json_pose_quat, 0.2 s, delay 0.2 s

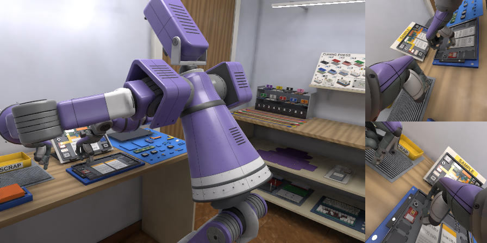R 453 214 841, -3 -1 -100, 100 8 -3, 15, tips 17 26 107, 17 68 108, 6 43 74, -10 40 66. L 452 376 871, 0 0 -100, -70 71 0, 0, tips 21 -44 80, 18 -48 125, 7 -43 74, -10 -40 66. Base. Camera -536 728 1316, 64 -72 -25, -74 -67 5
{"right": {"position": [0.453, 0.214, 0.841], "rotation": [0.010, -0.678, -0.735, 0.014], "gripper": 0.015, "thumb": [0.017, 0.026, 0.107], "index": [0.017, 0.068, 0.108], "middle": [0.006, 0.043, 0.074], "ring": [-0.010, 0.040, 0.066]}, "left": {"position": [0.452, 0.376, 0.871], "rotation": [0.000, -0.380, 0.925, 0.001], "gripper": 0.000, "thumb": [0.021, -0.044, 0.080], "index": [0.018, -0.048, 0.125], "middle": [0.007, -0.043, 0.074], "ring": [-0.010, -0.040, 0.066]}, "base": [0.000, 0.000, 0.000]}

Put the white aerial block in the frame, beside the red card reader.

{"right": {"position": [0.457, 0.122, 0.847], "rotation": [0.006, -0.553, -0.833, 0.014], "gripper": 0.022, "thumb": [0.016, 0.021, 0.107], "index": [0.017, 0.073, 0.108]}, "left": {"position": [0.453, 0.273, 0.858], "rotation": [-0.001, -0.384, 0.923, -0.003], "thumb": [0.022, -0.044, 0.080], "index": [0.017, -0.049, 0.125], "ring": [-0.009, -0.041, 0.066]}}
